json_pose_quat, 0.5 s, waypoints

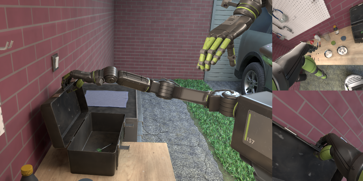R 677 -635 327, 58 -33 -75, 65 -37 67, 12, tips 15 35 124, 21 62 123, 4 62 124, -13 61 122, -28 61 109. L 361 -14 559, 0 0 -100, -100 0 0, 96, tips 15 12 123, 21 -106 124, 4 -106 125, -13 -107 122, -28 -104 102. Camera 868 496 701, -42 -85 -32, -90 43 3
{"right": {"position": [0.677, -0.635, 0.327], "rotation": [0.309, 0.807, 0.470, 0.179], "gripper": 0.012, "thumb": [0.015, 0.035, 0.124], "index": [0.021, 0.062, 0.123], "middle": [0.004, 0.062, 0.124], "ring": [-0.013, 0.061, 0.122], "little": [-0.028, 0.061, 0.109]}, "left": {"position": [0.361, -0.014, 0.559], "rotation": [0.001, 0.708, -0.707, -0.001], "gripper": 0.096, "thumb": [0.015, 0.012, 0.123], "index": [0.021, -0.106, 0.124], "middle": [0.004, -0.106, 0.125], "ring": [-0.013, -0.107, 0.122], "little": [-0.028, -0.104, 0.102]}}

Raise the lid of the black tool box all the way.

{"right": {"position": [0.677, -0.635, 0.331], "rotation": [0.309, 0.808, 0.469, 0.179], "gripper": 0.008, "index": [0.021, 0.059, 0.126], "middle": [0.004, 0.058, 0.125], "ring": [-0.012, 0.057, 0.120]}, "left": {"rotation": [0.001, 0.708, -0.707, 0.000]}}
